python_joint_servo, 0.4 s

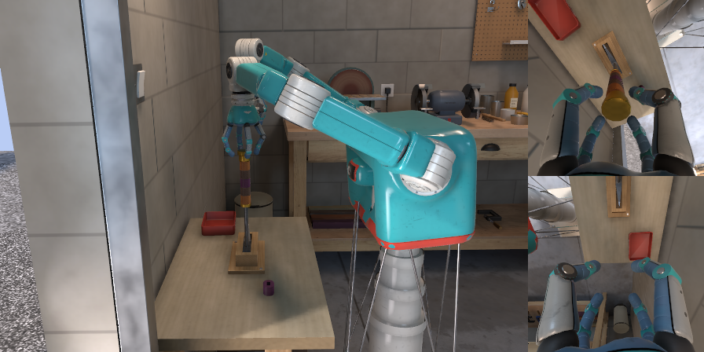R joints 119 62 -76 93 -59 105 -70, 434 -202 373, -1 0 -100, 65 -76 0, 60, tips 0 -37 123, 36 0 123, 0 36 123, -36 0 123. L joints 120 33 -77 75 -64 98 -96, 460 25 327, 0 0 -100, -97 -24 -1, 51, tips 0 32 123, 33 0 123, 0 -32 123, -33 0 123. Torso joints 320. Base. Camera 462 1248 604, -4 -96 -27, -100 5 -2
right.servo_j([2.073, 1.089, -1.322, 1.630, -1.030, 1.827, -1.215])
right.gripper.move(0.060)
right.move_thumb(0.000, -0.037, 0.123)
right.move_index(0.036, 0.000, 0.123)
right.move_middle(0.000, 0.036, 0.123)
right.move_ring(-0.036, 0.000, 0.123)
left.servo_j([2.086, 0.571, -1.343, 1.309, -1.119, 1.715, -1.677])
left.gripper.move(0.051)
left.move_thumb(0.000, 0.032, 0.123)
left.move_index(0.033, 0.000, 0.123)
left.move_middle(0.000, -0.032, 0.123)
left.move_ring(-0.033, 0.000, 0.123)
torso.move(0.320)
base.move(0.000, 0.000, 0.000)

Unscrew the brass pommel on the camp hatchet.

right.servo_j([2.071, 1.088, -1.322, 1.630, -1.031, 1.825, -1.215])
right.move_index(0.037, 0.000, 0.123)
right.move_middle(0.000, 0.037, 0.123)
right.move_ring(-0.037, 0.000, 0.123)
left.servo_j([2.019, 0.547, -1.232, 1.300, -1.199, 1.786, -2.612])
left.gripper.move(0.038)
left.move_thumb(0.000, 0.027, 0.123)
left.move_index(0.028, 0.000, 0.123)
left.move_middle(0.000, -0.027, 0.123)
left.move_ring(-0.028, 0.000, 0.123)
